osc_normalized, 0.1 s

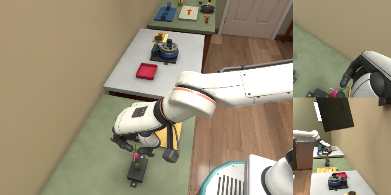R 589 180 859, 0 -1 -100, 100 2 0, 4, tips 25 47 155, 26 82 158, 9 63 92, -14 60 82, -31 58 74. Camera 446 438 1373, 27 -66 -70, -93 -36 -1

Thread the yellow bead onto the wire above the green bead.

[0.003, -0.024, 0.054, 0.000, 0.000, 0.000, 0.81, 0.000, 0.008, 0.003, 0.000, 0.000, 0.000, 0.000, -0.004, 0.018, 0.000, -0.008, 0.011, 0.003, -0.004, 0.008]
